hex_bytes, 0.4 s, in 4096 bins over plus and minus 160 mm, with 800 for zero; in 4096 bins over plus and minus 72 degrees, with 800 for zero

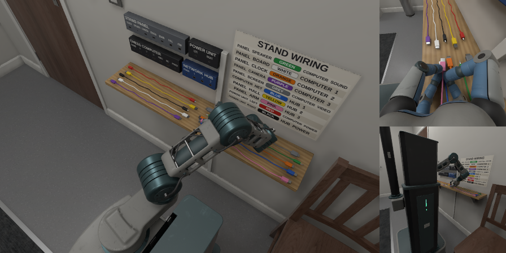R 80 893 701, -59 60 54, 79 56 23, 8, tips 0 -13 158, 21 0 125, 0 14 159, -14 0 159. Base. Camera 1693, 0 80 61, 100 0 0

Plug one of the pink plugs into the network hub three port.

8DE71C7077C1854851FFF800800800800800800800800800800800800800800800
